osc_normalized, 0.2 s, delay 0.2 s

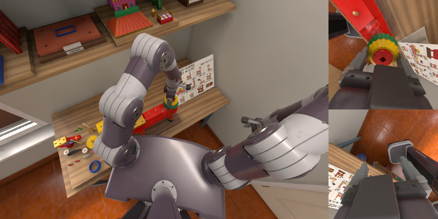R 257 -394 323, 0 -1 -100, -100 3 0, 94. L 434 38 286, 0 0 -100, 100 -8 0, 84. Base. Camera 4 9 973, 45 8 -89, 17 -99 0

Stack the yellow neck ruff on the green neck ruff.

[0.000, 0.000, 0.000, 0.000, 0.000, 0.000, -1.00, -0.001, 0.003, -0.031, 0.000, 0.000, 0.000, -0.70, 0.000, 0.000, 0.000]
